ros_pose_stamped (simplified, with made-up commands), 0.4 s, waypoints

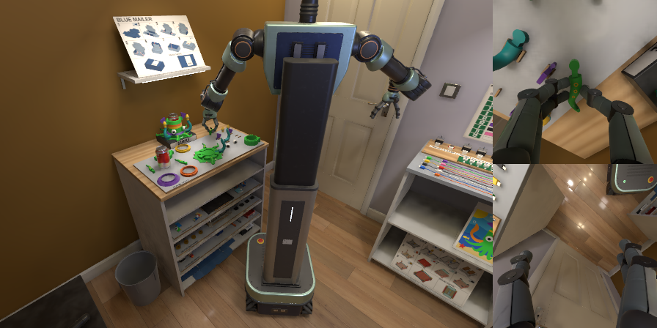R 425 -592 1077, 0 0 -100, 0 100 0, 126, tips 0 -75 146, 12 74 147, -12 74 147. L 475 473 929, 1 0 -100, 3 100 1, 13, tips 0 15 145, 12 -14 147, -12 -15 147. Base. Camera -1016 177 1625, 84 3 -54, 5 -100 1
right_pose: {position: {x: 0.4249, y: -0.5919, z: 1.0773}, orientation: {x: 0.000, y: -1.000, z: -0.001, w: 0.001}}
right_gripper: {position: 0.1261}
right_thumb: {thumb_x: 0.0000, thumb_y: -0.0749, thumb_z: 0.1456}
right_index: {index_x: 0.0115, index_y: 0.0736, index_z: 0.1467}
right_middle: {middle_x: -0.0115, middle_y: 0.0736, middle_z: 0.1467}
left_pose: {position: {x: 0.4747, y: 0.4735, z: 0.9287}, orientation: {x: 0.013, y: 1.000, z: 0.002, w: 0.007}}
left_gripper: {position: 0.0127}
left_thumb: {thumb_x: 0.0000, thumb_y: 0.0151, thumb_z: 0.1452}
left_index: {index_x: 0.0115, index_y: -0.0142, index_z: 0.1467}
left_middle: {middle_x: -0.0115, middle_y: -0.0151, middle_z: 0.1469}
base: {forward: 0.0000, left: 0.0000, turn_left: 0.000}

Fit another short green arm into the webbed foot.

right_pose: {position: {x: 0.4239, y: -0.5913, z: 1.0780}, orientation: {x: 0.000, y: -1.000, z: -0.001, w: 0.001}}
left_pose: {position: {x: 0.3788, y: 0.5021, z: 0.9387}, orientation: {x: -0.272, y: 0.961, z: 0.011, w: 0.041}}
left_gripper: {position: 0.0000}
left_thumb: {thumb_x: 0.0000, thumb_y: -0.0031, thumb_z: 0.1367}
left_index: {index_x: 0.0115, index_y: 0.0015, index_z: 0.1406}
left_middle: {middle_x: -0.0115, middle_y: -0.0011, middle_z: 0.1413}
base: {forward: 0.0000, left: -0.0001, turn_left: 0.000}
